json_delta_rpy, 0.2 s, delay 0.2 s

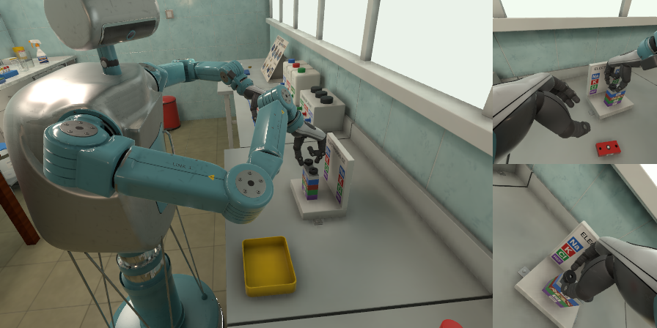R 566 9 132, 1 0 -100, 100 10 1, 18, tips 15 23 124, 15 70 125, 6 43 74. L 466 183 190, 0 -64 -76, -100 0 0, 43, tips 15 -18 124, 21 -75 126, 4 -76 125. Base. Camera 351 -695 561, 4 86 -51, 100 -8 -6

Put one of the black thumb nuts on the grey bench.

{"right": {"grip": 0.14, "thumb": {"thumb_x": 1.4, "thumb_y": 4.5, "thumb_z": 0.6}, "index": {"index_x": 0.1, "index_y": -4.9, "index_z": 0.0}}}
